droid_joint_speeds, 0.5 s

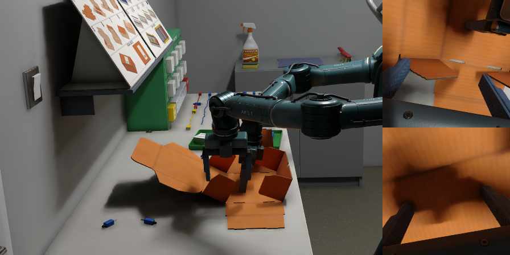R joints 84 13 -96 78 76 -78 67, 528 -14 16, 17 0 -98, 1 -100 0, 100. L joints 91 26 -94 70 99 -82 -46, 562 119 85, -1 -14 -99, -100 -1 1, 100. Torso joints 374. Base. Camera 454 1658 667, 12 -95 -28, -99 -11 -6

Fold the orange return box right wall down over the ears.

[0.00, 0.00, 0.00, -0.01, 0.00, 0.00, -0.01, 0.09, 0.00, 0.18, 0.04, 0.40, 0.05, -0.07, 0.25, 0.01, 0.000, 0.000, 0.000, 0.000]
